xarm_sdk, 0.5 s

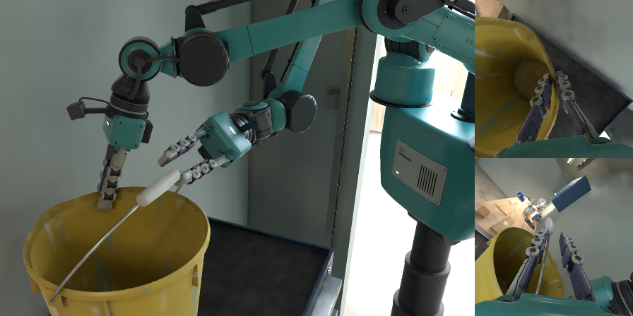R 746 176 1325, 76 65 7, 44 -59 68, 25. L 850 34 1214, 34 4 -94, 5 -100 -2, 9. Camera 891 794 1652, -32 -83 -45, -93 36 0
right.set_servo_cartesian([746.0, 175.9, 1325.2, 84.5, -47.1, 134.5])
right.set_gripper_position(183)
left.set_servo_cartesian([849.8, 34.0, 1214.4, -178.7, -20.0, 2.3])
left.set_gripper_position(69)

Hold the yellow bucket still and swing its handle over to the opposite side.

right.set_servo_cartesian([746.5, 175.8, 1325.2, 84.2, -46.9, 134.5])
left.set_servo_cartesian([850.2, 33.4, 1213.4, -179.9, -19.9, 2.7])
left.set_gripper_position(246)
